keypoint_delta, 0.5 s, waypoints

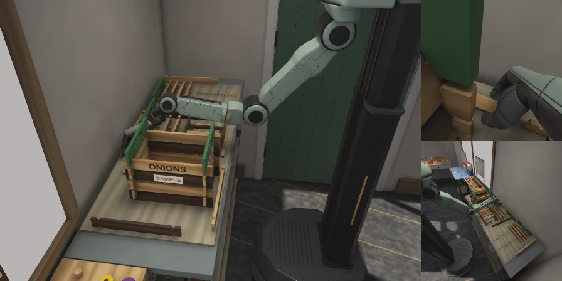R -315 915 1165, -8 91 -40, -98 0 21, 27, tips 19 24 149, 20 88 150, 8 52 89, -13 48 79. Base. Camera 948, 0 58 81, 100 1 0

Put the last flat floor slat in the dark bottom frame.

R500502500492500502508500498t500505500i500494500m500500499r500500500 B500500500
